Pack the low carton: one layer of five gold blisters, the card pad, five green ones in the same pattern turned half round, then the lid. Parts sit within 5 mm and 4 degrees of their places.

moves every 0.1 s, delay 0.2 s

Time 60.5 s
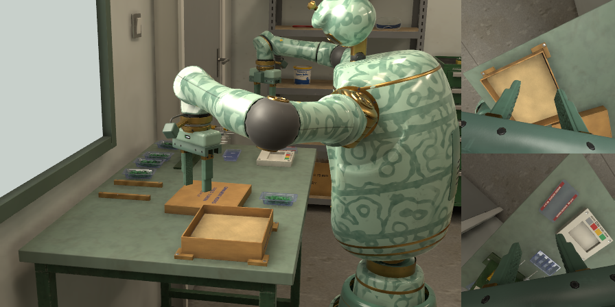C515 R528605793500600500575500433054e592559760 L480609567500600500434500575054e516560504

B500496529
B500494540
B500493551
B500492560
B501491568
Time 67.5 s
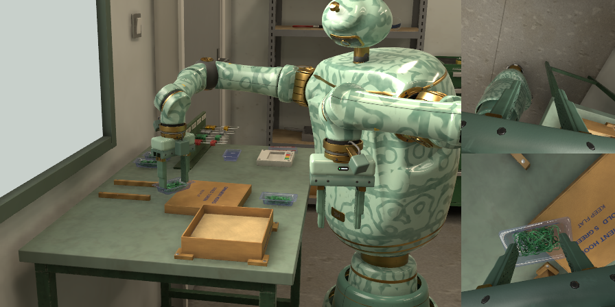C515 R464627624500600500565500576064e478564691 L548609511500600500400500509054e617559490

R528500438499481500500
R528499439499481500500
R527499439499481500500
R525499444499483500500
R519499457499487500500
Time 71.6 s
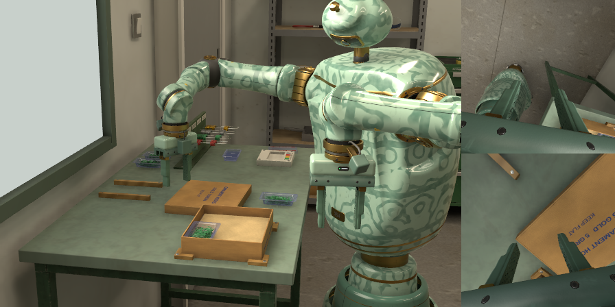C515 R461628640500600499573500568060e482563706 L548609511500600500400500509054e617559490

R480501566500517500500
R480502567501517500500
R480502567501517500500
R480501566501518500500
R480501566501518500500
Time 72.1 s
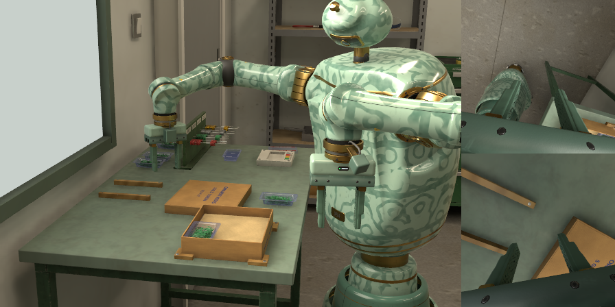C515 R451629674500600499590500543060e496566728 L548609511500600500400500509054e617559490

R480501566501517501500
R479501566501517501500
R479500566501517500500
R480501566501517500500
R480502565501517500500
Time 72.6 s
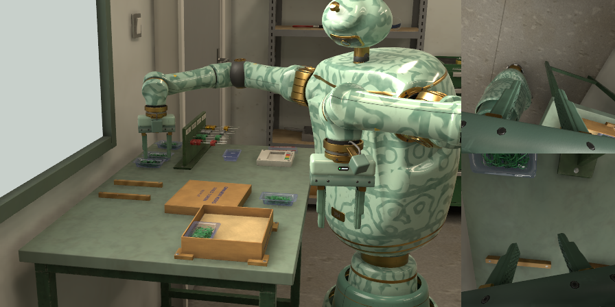C515 R440630708500600499599500513060e506569738 L548609511500600500400500509054e617559490

R481504561502516501500
R487512544502511501500
R493518524501506501500
R497514510
hold
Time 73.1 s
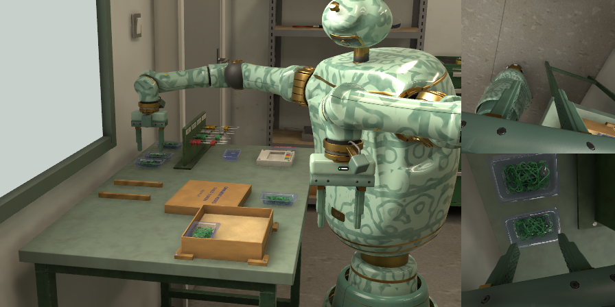C515 R432633736500600499599500487060e504570736 L548609511500600500400500509054e617559490

R500500500501500500500
hold
R500501500500500500494
R499507500
R498514500500501500500
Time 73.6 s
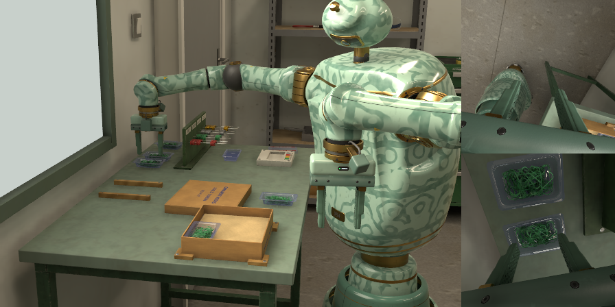C515 R431636738500600500599500486060e503571735 L548609511500600500400500509054e617559490

R499516500
R500513500
hold
R500501500
hold
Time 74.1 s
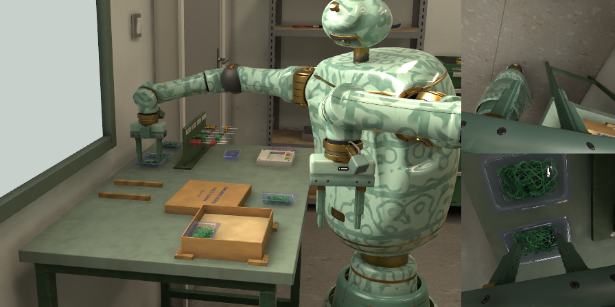C515 R431642738500600500599500485054e501572734 L548609511500600500400500509054e617559490

hold
R501500500500500500512
hold
hold
hold
R500497501
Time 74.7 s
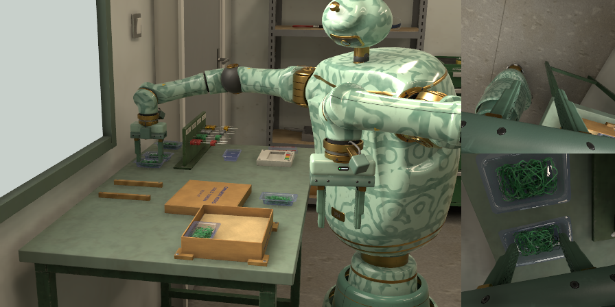C515 R431642738500600500599500485063e501573734 L548609511500600500400500509054e617559490

R500486500
R501472497
R507465482
R514466465
R520478449
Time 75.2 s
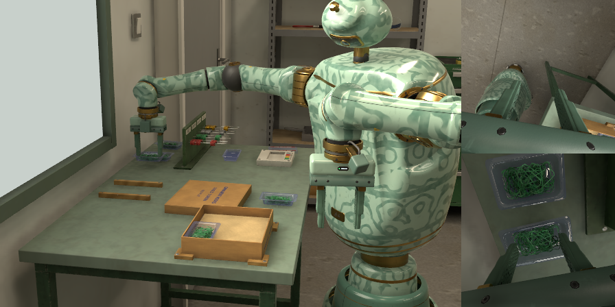C515 R431635736500600500599500485062e502571735 L548609511500600500400500509054e617559490

R523492440500501499500
R524499437e501497502
R525500436e496496497
R526500436e492495494
R526501436e488497490
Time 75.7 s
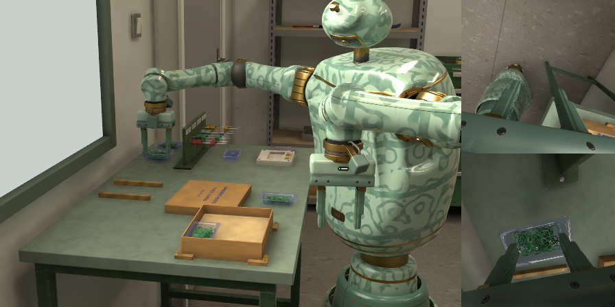C515 R441627709500600501599500484063e507569739 L548609511500600500400500509054e617559490

R525500436499501500500
R525500436
R526500435
R526501435499500499500
R525501436
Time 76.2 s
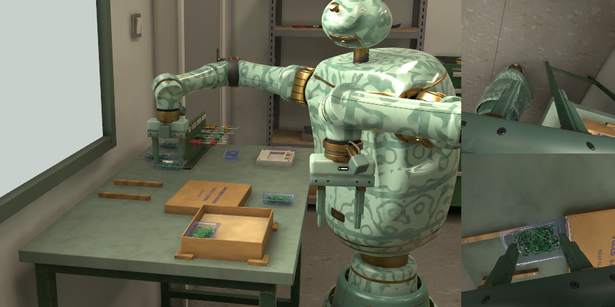C515 R454627676499600501599501483063e500567733 L548609511500600500400500509054e617560490

R525500436e472496461
R526500436e473496457
R526500436e474498451
R526501436
R525501436499501500500
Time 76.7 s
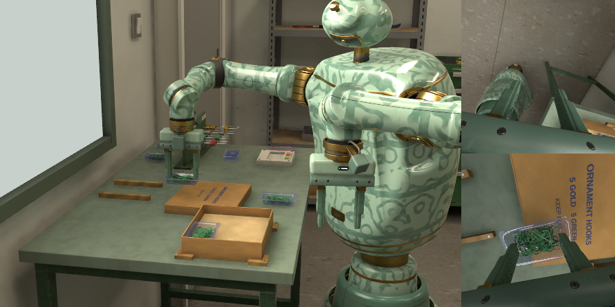C515 R467627643500600501599500483063e486565715 L548609511500600500400500509054e617559490

R525500436
R525500436
R526500435
R526501436
R525500436
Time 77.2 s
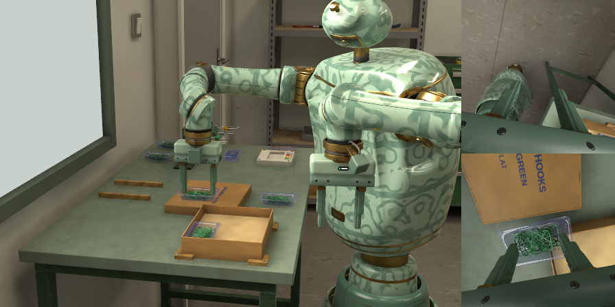C515 R479627610500600501598501483063e477566685 L548609511500600500400500509054e617559490

R525500436
R525500437499501500500
R524501440
R520500451
R515500465
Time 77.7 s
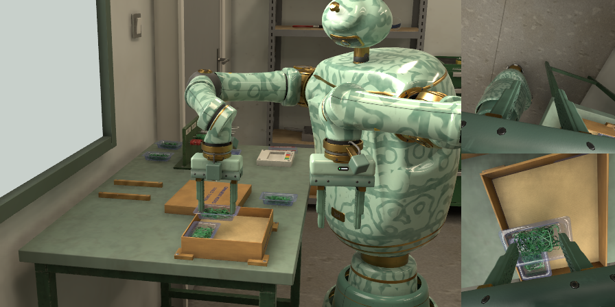C515 R493627575500600501598500482063e483567646 L548609510500600500400500509054e617559490

R508500482
hold
R501500499
hold
R502500499
R507504497
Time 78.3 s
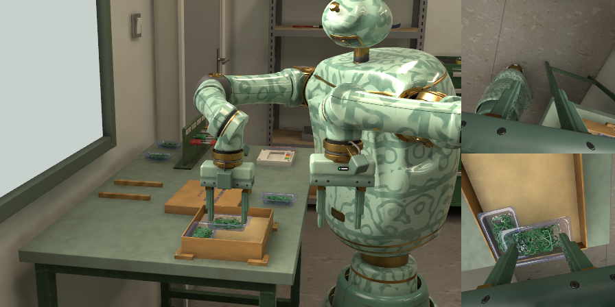C515 R496627566500600501598500482063e487567637 L548609511500600500400500509054e617559490

R513508495
R515511494
R515513494
R509514496
R504512498
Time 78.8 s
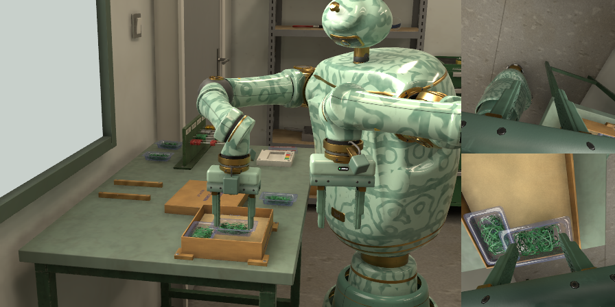C515 R501631563500600500598500482064e489570633 L548609510500600500400500509054e617560490

R501507499
hold
R500499500
hold
hold
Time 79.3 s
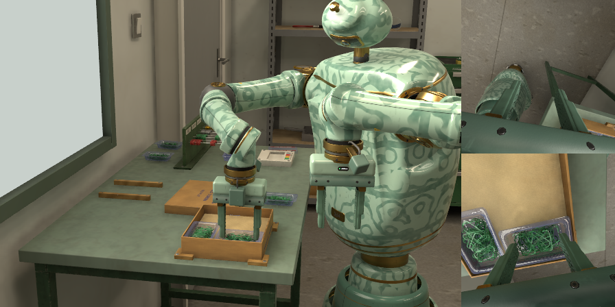C515 R503635562500600500598500482064e490573633 L548609510500600500400500509054e617560490

hold
R500499500499500500496
hold
R501500501500500500500
hold
R500493502
R499480504
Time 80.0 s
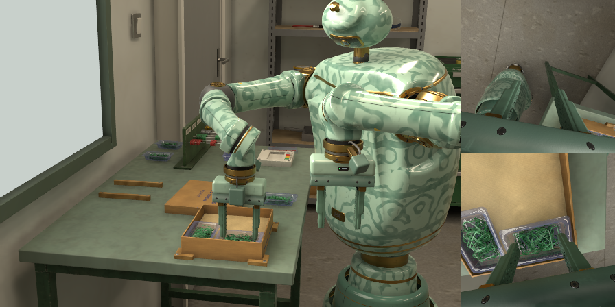C515 R503635562500600500598500482060e490573633 L548609511500600500400500509054e617560490

R494474517
R487479537
R481486554500501500500
R479490561e477496559
R479492563501501499500
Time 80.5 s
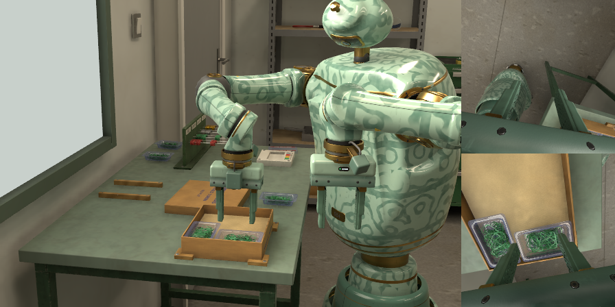C515 R500627569500600500598500482060e485567640 L548609510500600500400500509054e617560490

R479493563
R479494563
R479494563501501500500
R479493563
R479493563
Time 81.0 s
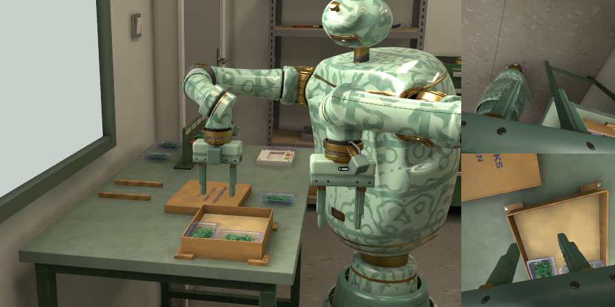C515 R489623601500600499598500480060e477564673 L548609510500600500400500509054e617559490

R478493562
R478493562501501500500
R479492562
R479493563501501500500
R478493563
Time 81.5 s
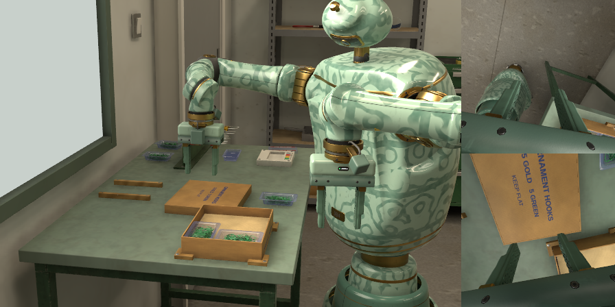C515 R477619636500600499598500479060e485562712 L548609511500600500400500509054e617559490

R478493563
R478493563501501500500
R478493563
R478493563
R478493563
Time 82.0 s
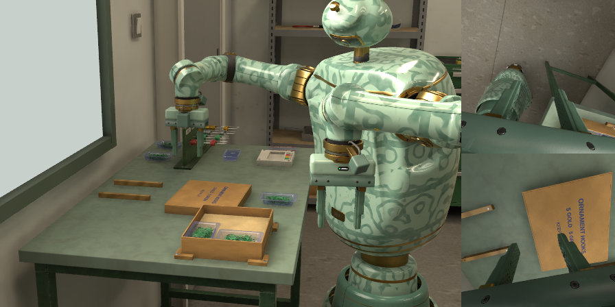C515 R465615668500600499597500478060e502564734 L548609511500600500400500509054e617559490

R478493563501501500500
R478493563
R478493563
R478493564501501500500
R478494564
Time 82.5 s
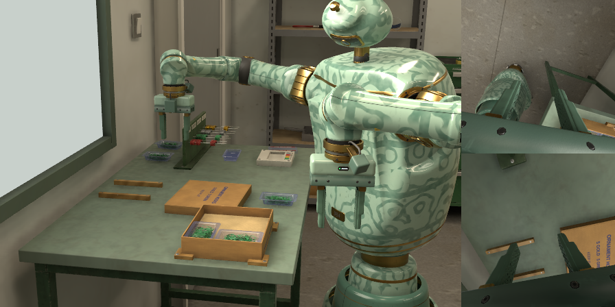C515 R455612697500600499597500477060e511567742 L548609511500600500400500509054e617559490

R478496564
R479504561
R481518558502501500500
R482531554
R484539548
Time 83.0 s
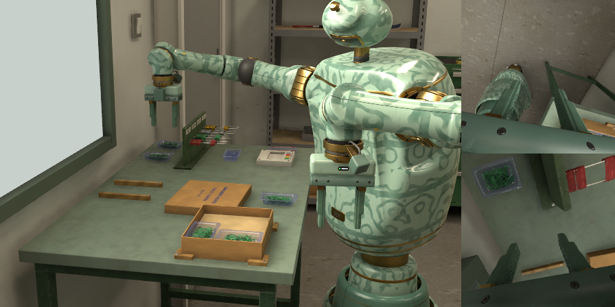C515 R443611732501600498597499476060e513568743 L548609511500600500400500509054e617559490

R487537540
R490529531
R494518520
R498508509501501501500
hold
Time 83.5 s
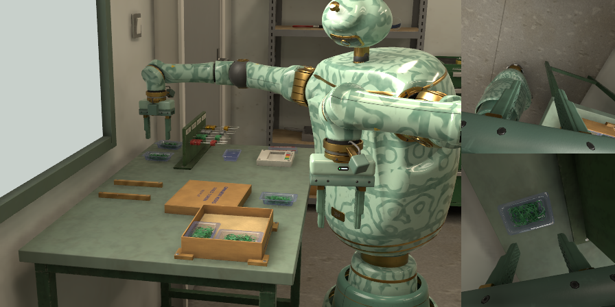C515 R436627751501600499597499475060e507569739 L548609511500600500400500509054e617559490

hold
hold
B499497499
B498489496
R500500502 B495478491
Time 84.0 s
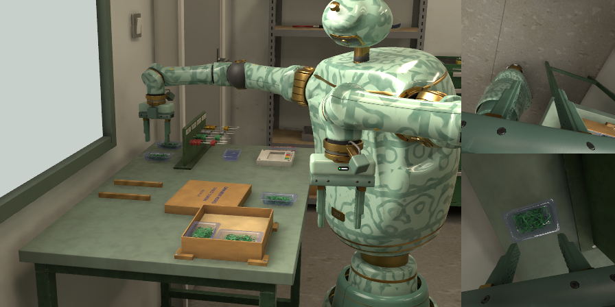C515 R436629753500600500597500474060e506570738 L548609511500600500400500509054e617559490

B492468487
B490460484
B489456483
B489456482
B490460484
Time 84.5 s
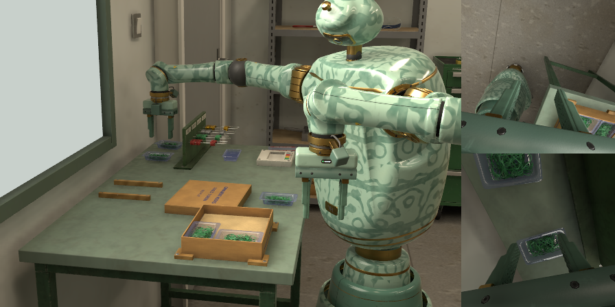C515 R438629775500600500595500470060e508570760 L540609528500600500401500513054e607559507

B492467487
B494478491
B497489495
hold
hold
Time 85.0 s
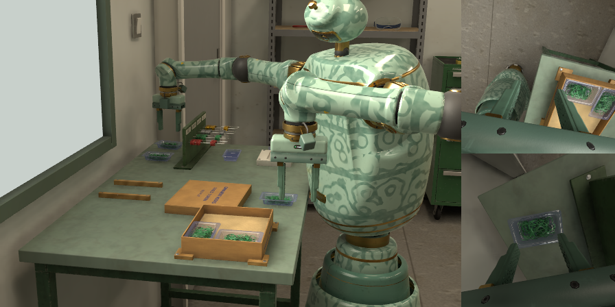C515 R442629800500600499594500466060e511570778 L533609548500600500402500518054e600559521

hold
hold
R500509500500501500495
R499518498500502500500
R498525497500502500500
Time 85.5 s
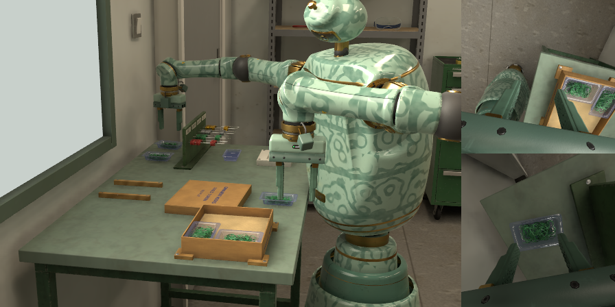C515 R442629800500600500594500465060e511570779 L532609549500600500402500518054e599559522

R498526497500502501500
R500522498500502501500
R501515500
R501507500
R500502500
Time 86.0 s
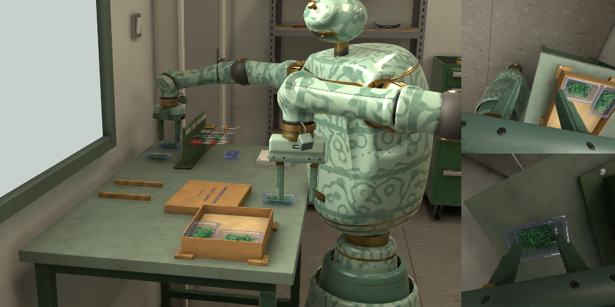C515 R441641799500600500593500462055e509573778 L532609548500600500402500518054e599559522

R500500500
hold
R500500501500500500512
hold
hold
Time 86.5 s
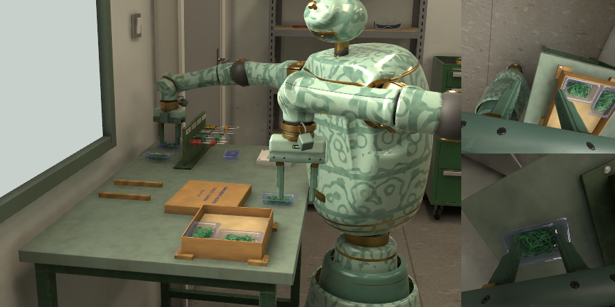C515 R441642799500600500592500462055e509573777 L532609548500600500402500518054e599559522

hold
R500498499
R500486499 L503499500
R501470498 L505499500
R504455490500497500500
R505447478500494500500
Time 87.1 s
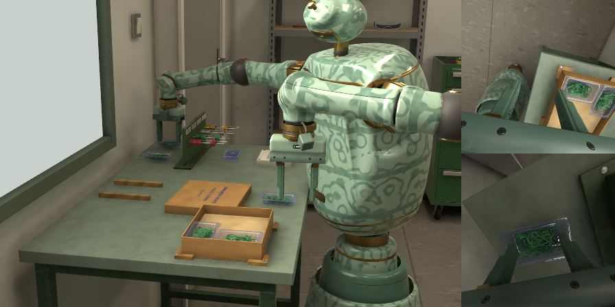C515 R441639799500600500593500462064e509573778 L533609548500600500402500518054e600560522

R507447465500491500500
R510452455500489499500
R512456449500488499500
R512460446500487499500
R512471441500486499500
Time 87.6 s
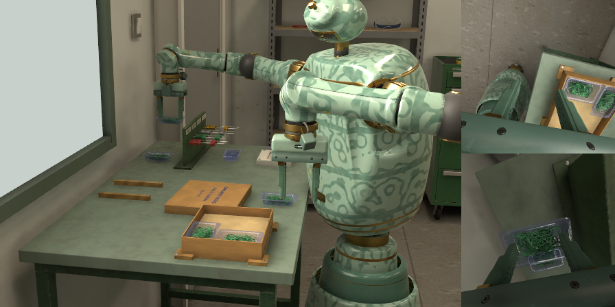C515 R445613783499600500597501475064e516568782 L533609548500600500402500518054e600560522

R513483437499485499500
R515492433499484499500
R516497432499484499500
R515500432499484499500
R515501432499483500500e480492488
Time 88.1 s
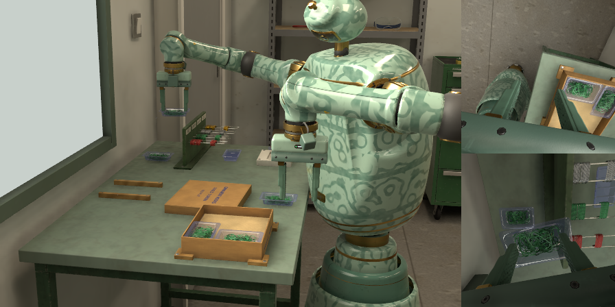C515 R452602752499600501600501501064e516567782 L533609548500600500402500518054e600560522

R515502432499483500500e477490484
R516503433499484499500
R516508433499484499500
R515511433499484499500
R515512433499484499500
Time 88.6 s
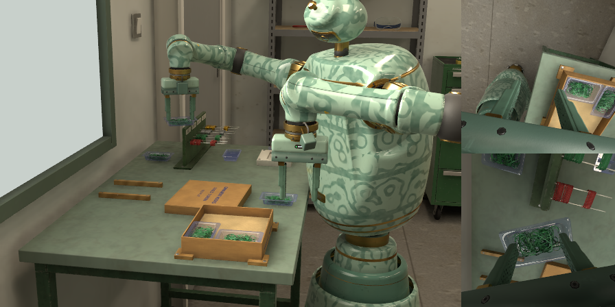C515 R459603717499600501596500530064e505563774 L533609548500600500402500518054e600560522

R516512433499484499500
R516512432498484500500
R516513433498484500500
R515513433499483500500
R515512433499483499500
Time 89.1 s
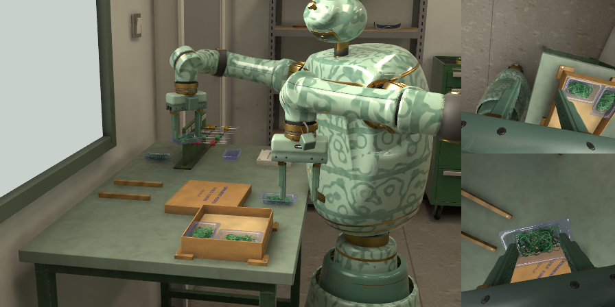C515 R466609683499600500583500555064e488562755 L533609548500600500402500518054e600560522

R516512433499484499500
R516513433499484500500
R515513433499484500500
R515512433499484500500
R516512434499484500500
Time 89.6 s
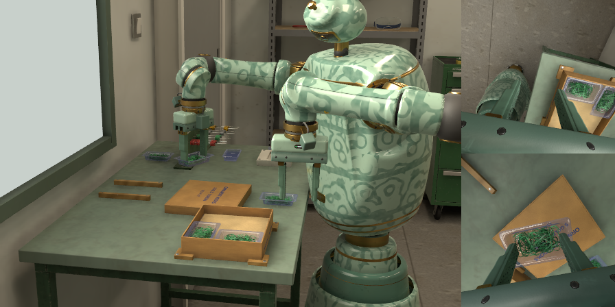C515 R474616649500600500564500577064e476564725 L533609548500600500402500518054e600560522

R516513434499484500500
R516513433499484500500
R516512433499484500500
R516512434499484500500e527509436
R514511438499485501500e533510439
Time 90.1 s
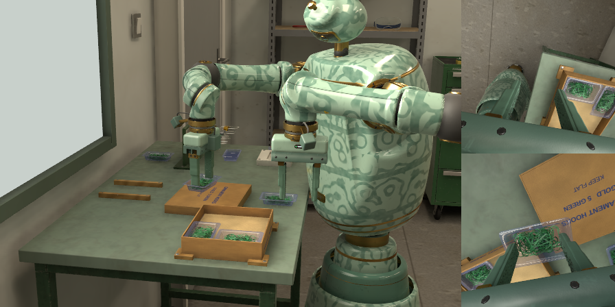C515 R481622615500600501540499592064e479565691 L533609548500600500402500518054e600560522

R512510450499488501500
R509507464499491500500
R506504480499495500500
hold
hold
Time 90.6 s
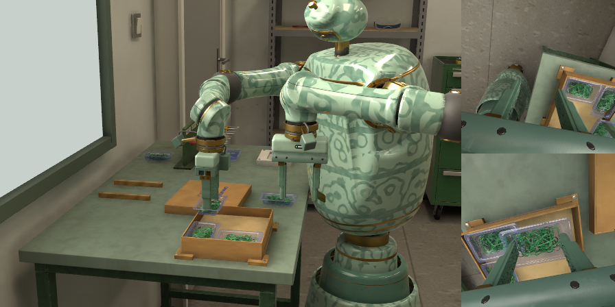C515 R487627590500600501520499598064e494568663 L534609548500600500402500518054e600560522

hold
hold
R501505507
R503510514499499500500
R503514518
